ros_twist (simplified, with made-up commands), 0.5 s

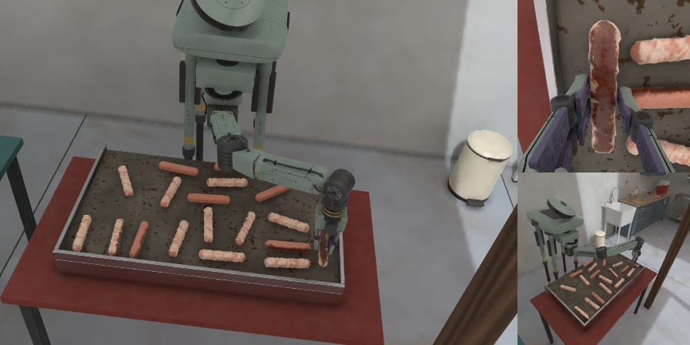R 743 371 66, -1 0 -100, 1 -100 0, 28. Base. Camera 1789 153 1284, -74 0 -68, -8 99 9

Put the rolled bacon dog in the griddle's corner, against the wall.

twist: {linear: {x: 0.057, y: 0.039, z: -0.064}, angular: {x: 0.00, y: 0.01, z: -0.02}}
gripper: {position: 0.026}
cmd_vel: {linear: {x: 0.000, y: 0.000}, angular: {z: 0.000}}
